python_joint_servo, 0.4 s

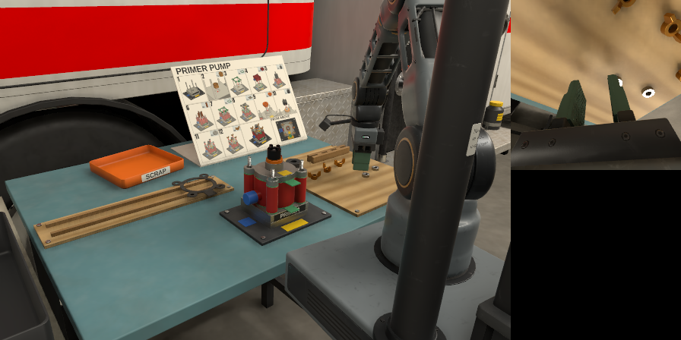R joints 29 31 110 1 40 -82, 437 -209 51, 0 1 -100, 79 -61 0, 32. Torso joints 509. Base. Camera -316 539 466, 80 -46 -39, -49 -87 1
arm.servo_j([0.508, 0.535, 1.919, 0.009, 0.691, -1.424])
arm.gripper.move(0.032)
torso.move(0.509)
base.move(0.000, 0.000, 0.000)

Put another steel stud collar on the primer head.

arm.servo_j([0.561, 0.634, 1.818, 0.003, 0.688, -1.472])
